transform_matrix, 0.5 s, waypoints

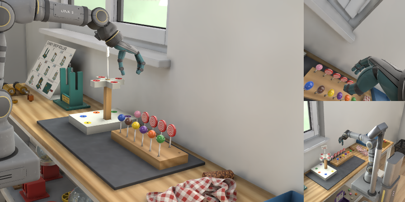R 523 -50 293, 6 -7 -100, 94 -32 8, 40, tips 12 13 105, 18 66 106, 3 66 105. Base. Camera -175 -1154 546, 56 78 -26, 82 -57 5
matrix: 0.329 0.942 0.060 0.523 0.943 -0.325 -0.067 -0.050 -0.044 0.078 -0.996 0.293; gripper: 0.040; thumb: 0.012 0.013 0.105; index: 0.018 0.066 0.106; middle: 0.003 0.066 0.105
base: 0.000 0.000 0.000

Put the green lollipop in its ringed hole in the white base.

matrix: -0.002 0.999 -0.037 0.526 0.832 -0.020 -0.555 -0.217 -0.555 -0.032 -0.831 0.159; gripper: 0.041; index: 0.018 0.067 0.105
